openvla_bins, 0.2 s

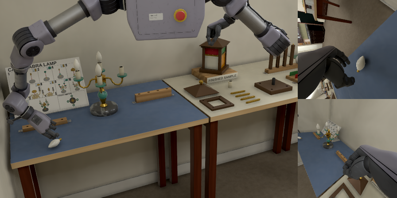R 323 -291 1769, -20 96 18, -76 -27 59, 0, tips 15 41 124, 21 52 125, 5 49 125, -12 41 60, -27 39 55. L -454 153 1588, 35 35 87, -68 -54 49, 42, tips 15 -19 124, 23 -75 126, 5 -75 125, -11 -40 66, -27 -38 59. Base. Camera 831, -5 -92 -40

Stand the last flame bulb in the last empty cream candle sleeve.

128 128 128 128 128 128 0 128 128 128 128 128 128 128 128 128 128 128 128 128 128 128 127 130 125 118 118 124 111 128 128 128 128 128 128 128 128 128 128 128 128 128 128 128 128 128 128
